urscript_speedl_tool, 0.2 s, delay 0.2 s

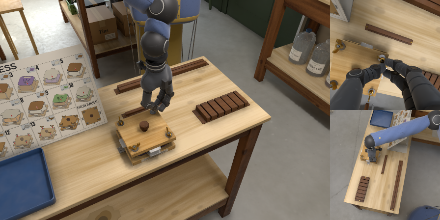R -28 664 697, 1 100 9, 75 -6 66, 0, tips 0 -8 175, 15 8 177, -15 4 176. Base. Camera 1626, 0 70 71, 100 0 0

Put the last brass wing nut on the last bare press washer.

speedl(in_tool([0.006, -0.003, 0.010, 0.04, -0.03, 0.00]), a=5)
rq_move(255)
set_thumb([0.000, 0.000, 0.000])
set_index([0.000, 0.000, 0.000])
set_middle([0.000, 0.000, 0.000])
set_base([0.000, 0.000, 0.00])
